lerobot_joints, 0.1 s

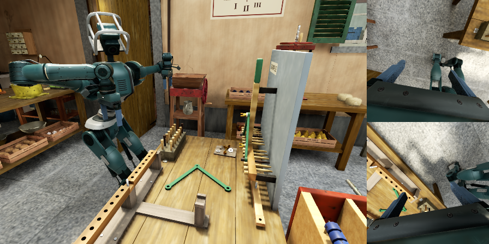R joints 33 109 -23 124 -70 90 -39, 293 -414 275, 0 0 -100, -90 43 0, 110. L joints 93 74 -67 133 110 -108 63, 298 279 294, 0 0 -100, 0 -100 0, 110. Torso joints 352. Base. Camera 810 -1076 571, -26 89 -37, 96 27 -1
{"right_j1.pos": 32.9, "right_j2.pos": 109.4, "right_j3.pos": -23.2, "right_j4.pos": 124.4, "right_j5.pos": -70.2, "right_j6.pos": 89.8, "right_j7.pos": -39.3, "right_grip.pos": 100, "left_j1.pos": 93.4, "left_j2.pos": 74.0, "left_j3.pos": -66.6, "left_j4.pos": 133.3, "left_j5.pos": 109.9, "left_j6.pos": -108.4, "left_j7.pos": 62.8, "left_grip.pos": 100, "t1.pos": 352.0, "forward.pos": 0.0, "left.pos": 0.0, "turn_left.pos": 0.0}

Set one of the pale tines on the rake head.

{"right_j1.pos": 32.9, "right_j2.pos": 109.4, "right_j3.pos": -23.2, "right_j4.pos": 124.4, "right_j5.pos": -70.2, "right_j6.pos": 89.7, "right_j7.pos": -39.3, "right_grip.pos": 100, "left_j1.pos": 93.4, "left_j2.pos": 74.0, "left_j3.pos": -66.6, "left_j4.pos": 133.2, "left_j5.pos": 109.9, "left_j6.pos": -108.5, "left_j7.pos": 62.8, "left_grip.pos": 100, "t1.pos": 352.0, "forward.pos": 3.3, "left.pos": -31.1, "turn_left.pos": 4.2}
